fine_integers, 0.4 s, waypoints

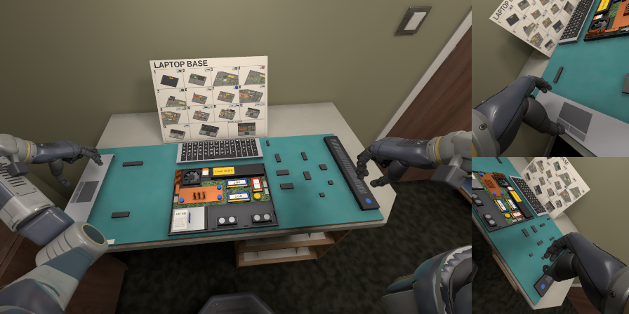R 352 -344 1040, 0 0 -100, 91 42 0, 13, tips 15 33 125, 24 61 126, 6 61 125, -10 40 66, -22 39 60. L 517 424 936, 0 0 -100, -78 62 0, 85, tips 15 3 124, 23 -96 126, 6 -97 125, -10 -40 66, -21 -39 59. Base. Camera 110 -7 1430, 65 -6 -76, -9 -100 0
35165,-34448,104038,-16859,-26485,12,1334,1471,3266,12481,2392,6073,12551,643,6128,12529,-985,4022,6612,-2152,3925,5978,51693,42365,93601,-13633,28254,-35,8463,1503,322,12417,2333,-9623,12559,599,-9658,12492,-963,-4033,6598,-2144,-3900,5924,0,0,0

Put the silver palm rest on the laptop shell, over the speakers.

35171,-34450,104037,-16858,-26484,14,1312,1462,3289,12477,2393,6069,12552,645,6139,12541,-990,4008,6563,-2100,3933,5916,50221,42668,93365,-6869,30593,-151,8433,1510,313,12420,2330,-9640,12555,595,-9676,12492,-967,-3953,6550,-2098,-3889,5929,4,-4,0
